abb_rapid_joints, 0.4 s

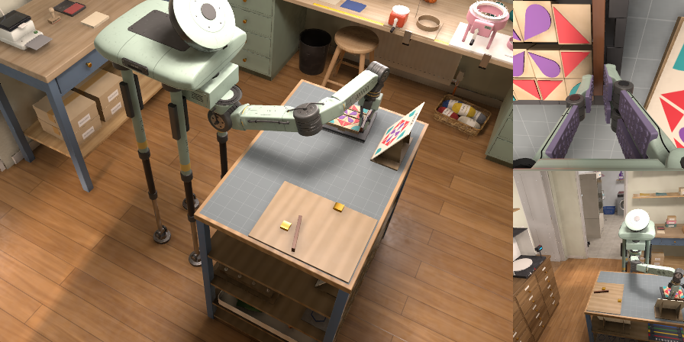R joints 2 109 -89 76 -74 101 -22, 695 336 57, 1 -10 -100, 99 11 0, 11. Torso joints 579. Base. Camera 1055 -1203 1455, -32 57 -75, 86 51 2
MoveAbsJ [1.8,109.1,-89.1,75.5,-73.7,100.9,-21.6], vmax, fine, tool0;
g_MoveTo 11.5;
Set_torso [579.4];
Set_base [0.0,0.0,0.0];

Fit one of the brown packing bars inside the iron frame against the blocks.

MoveAbsJ [1.6,109.1,-89.2,75.3,-73.6,101.0,-21.6], vmax, fine, tool0;
g_MoveTo 21.6;
